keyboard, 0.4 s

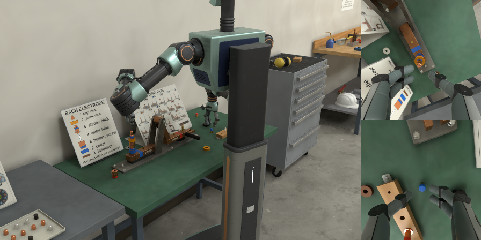R 190 877 2209, 0 100 -1, -56 1 83, 34, tips 0 -26 146, 12 24 147, -12 25 147. L -255 696 1794, 2 100 0, 32 -1 -95, 29, tips 0 24 145, 12 -22 146, -12 -22 146. Base. Camera 940, 0 36 93, 100 1 0

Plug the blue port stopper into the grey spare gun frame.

L> r13
